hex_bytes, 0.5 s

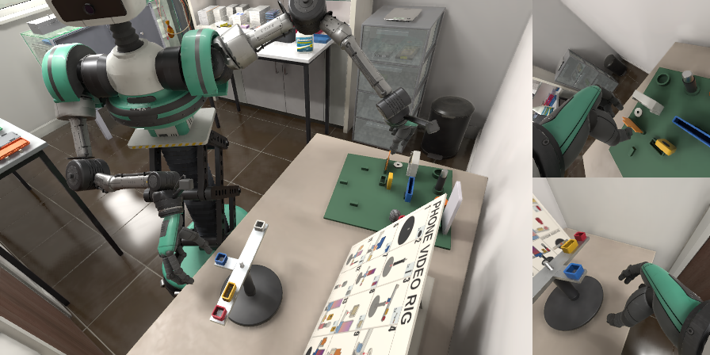R -248 639 403, 52 82 -25, -43 0 -90, 72, tips 15 3 124, 24 90 126, 6 91 125, -10 40 66, -21 39 60. L 333 605 744, -9 99 8, -75 -1 -67, 24, tips 15 -19 124, 15 -74 125, 6 -43 74, -10 -40 66, -21 -40 60. Base. Camera 721, -8 68 73, 99 12 0

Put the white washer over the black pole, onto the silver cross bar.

8008008008008008003F680080080080080080080080080080080080080080080084A65BACF8248117FBBF0800800800800800800800800800800800800800800800800800800
